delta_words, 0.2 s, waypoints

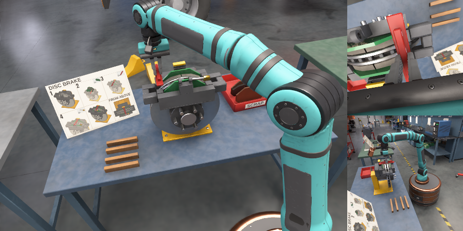R -109 458 782, 0 100 0, -99 0 -16, 12. Base. Camera 861, -6 67 74, 100 10 0

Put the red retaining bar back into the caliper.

R right 66 up 24 tipaway 0 close 12 B500500500
